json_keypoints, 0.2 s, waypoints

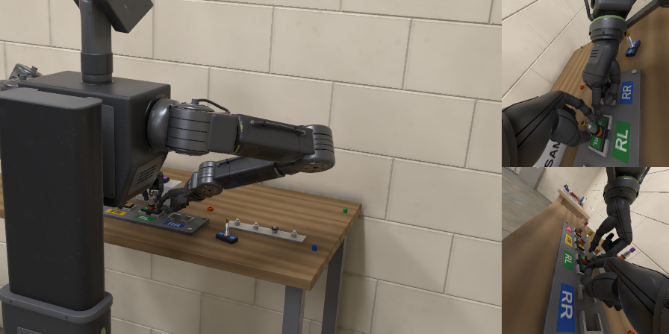R 366 -19 876, 9 20 -98, 41 88 22, 0, tips 27 65 79, 24 92 102, 5 34 54, -8 32 49, -19 31 45. L 378 56 917, 0 0 -100, -75 67 0, 1, tips 3 -30 104, 24 -49 105, 6 -38 58, -9 -35 52, -18 -34 47. Base. Camera -1072 -769 1567, 89 33 -31, 36 -93 5
{"right": {"points": [355.6, -42.9, 993.5, 362.3, -27.4, 874.3, 370.5, -9.8, 878.7], "thumb": [27.4, 65.5, 79.1], "index": [24.4, 92.1, 101.6], "middle": [4.9, 33.6, 53.7], "ring": [-8.4, 31.6, 49.4], "little": [-18.7, 31.1, 45.4]}, "left": {"points": [378.3, 56.7, 1036.7, 370.2, 63.3, 916.7, 385.7, 49.5, 916.6], "thumb": [2.8, -30.0, 104.0], "index": [24.5, -49.2, 104.8], "middle": [5.7, -37.6, 58.0], "ring": [-8.6, -35.0, 52.1], "little": [-18.2, -33.7, 47.1]}, "base": [0.0, 0.0, 0.000]}

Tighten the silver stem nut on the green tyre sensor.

{"right": {"points": [355.6, -42.1, 990.6, 361.8, -28.4, 871.1, 370.0, -10.6, 875.2], "thumb": [27.5, 65.6, 79.0], "index": [22.9, 82.2, 105.0], "middle": [4.8, 33.5, 54.3], "ring": [-8.4, 31.8, 49.6], "little": [-18.5, 31.5, 46.1]}, "left": {"points": [378.4, 56.5, 1036.7, 367.2, 66.0, 916.7, 388.9, 46.6, 916.7], "thumb": [10.5, -23.9, 104.1], "index": [16.8, -54.8, 104.9], "middle": [5.6, -37.6, 57.6], "ring": [-8.6, -35.0, 51.8], "little": [-17.9, -33.7, 47.1]}}
